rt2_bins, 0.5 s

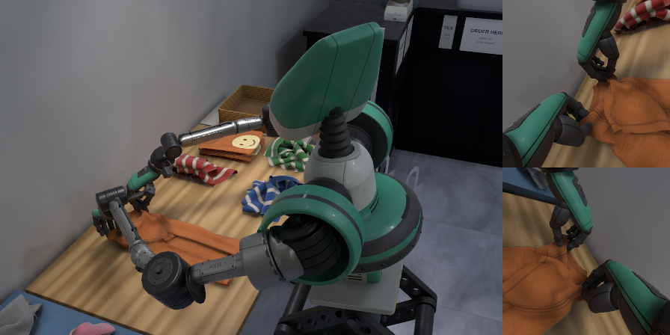R 649 -100 49, 0 0 -100, 85 52 0, 0, tips 16 49 120, 18 62 126, 4 55 125, -13 53 122, -28 55 109. L 658 28 47, 1 0 -100, -76 65 0, 0, tips 17 -46 121, 20 -59 126, 4 -56 125, -13 -52 122, -28 -54 110. Base. Camera -108 918 978, 31 -78 -55, -94 -35 -3

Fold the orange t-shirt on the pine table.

0 109 130 159 128 128 128 255 128 129 128 128 127 128 128 127 128 128 127 128 128 127 128 108 129 160 128 128 128 255 128 127 127 128 129 128 128 129 128 128 128 128 128 129 128 128 128 128
